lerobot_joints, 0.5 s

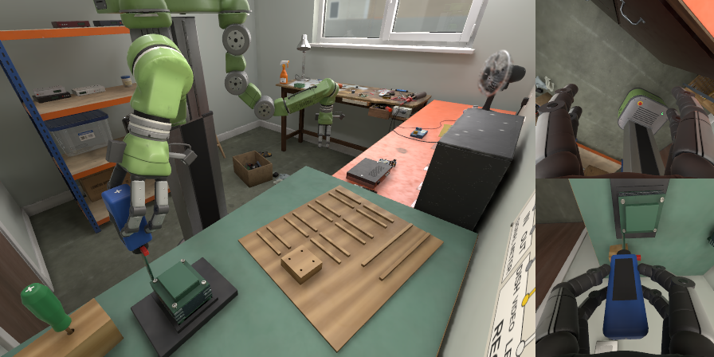R joints 33 18 73 31 102 138 93, 481 -581 1095, -7 -45 -89, 99 -17 1, 35, tips 19 -26 145, 18 25 146, -18 26 146, -18 -26 146. L joints 34 -6 39 79 58 -146 140, 410 424 851, -1 0 -100, 44 -90 0, 126, tips 18 74 147, 18 -74 147, -18 -74 147, -18 74 147. Torso joints 728. Base. Camera 862 -712 1378, -49 69 -54, 83 56 -3
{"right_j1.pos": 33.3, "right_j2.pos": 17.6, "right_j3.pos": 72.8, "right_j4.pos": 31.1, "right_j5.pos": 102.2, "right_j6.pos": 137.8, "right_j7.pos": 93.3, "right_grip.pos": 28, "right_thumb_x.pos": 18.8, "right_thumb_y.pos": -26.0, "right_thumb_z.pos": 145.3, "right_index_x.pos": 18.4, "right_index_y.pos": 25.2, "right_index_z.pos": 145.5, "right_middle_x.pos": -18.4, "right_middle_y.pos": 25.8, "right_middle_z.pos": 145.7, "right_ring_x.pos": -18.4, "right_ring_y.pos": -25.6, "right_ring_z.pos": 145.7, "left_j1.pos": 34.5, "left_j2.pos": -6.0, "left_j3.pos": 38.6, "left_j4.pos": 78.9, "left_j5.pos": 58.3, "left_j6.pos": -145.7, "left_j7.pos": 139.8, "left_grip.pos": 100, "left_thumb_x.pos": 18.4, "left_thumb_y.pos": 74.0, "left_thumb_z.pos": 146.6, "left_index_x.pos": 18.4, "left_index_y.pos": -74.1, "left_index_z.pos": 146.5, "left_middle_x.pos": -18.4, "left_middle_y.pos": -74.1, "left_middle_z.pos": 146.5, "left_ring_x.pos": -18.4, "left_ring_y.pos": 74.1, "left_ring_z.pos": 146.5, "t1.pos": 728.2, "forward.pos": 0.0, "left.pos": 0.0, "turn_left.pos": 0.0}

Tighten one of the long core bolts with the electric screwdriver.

{"right_j1.pos": 33.3, "right_j2.pos": 17.5, "right_j3.pos": 72.0, "right_j4.pos": 31.2, "right_j5.pos": 102.7, "right_j6.pos": 137.4, "right_j7.pos": 93.7, "right_grip.pos": 16, "right_thumb_x.pos": 18.6, "right_thumb_y.pos": -3.0, "right_thumb_z.pos": 137.0, "right_index_x.pos": 18.4, "right_index_y.pos": -7.0, "right_index_z.pos": 131.9, "right_middle_x.pos": -18.4, "right_middle_y.pos": -6.8, "right_middle_z.pos": 132.0, "right_ring_x.pos": -18.4, "right_ring_y.pos": 6.6, "right_ring_z.pos": 132.0, "left_j1.pos": 34.4, "left_j2.pos": -6.1, "left_j3.pos": 38.7, "left_j4.pos": 78.9, "left_j5.pos": 58.3, "left_j6.pos": -145.9, "left_j7.pos": 139.9, "left_grip.pos": 100, "left_thumb_x.pos": 18.4, "left_thumb_y.pos": 74.0, "left_thumb_z.pos": 146.6, "left_index_x.pos": 18.4, "left_index_y.pos": -74.1, "left_index_z.pos": 146.5, "left_middle_x.pos": -18.4, "left_middle_y.pos": -74.1, "left_middle_z.pos": 146.5, "left_ring_x.pos": -18.4, "left_ring_y.pos": 74.1, "left_ring_z.pos": 146.5, "t1.pos": 727.9, "forward.pos": -0.2, "left.pos": 0.0, "turn_left.pos": 0.0}
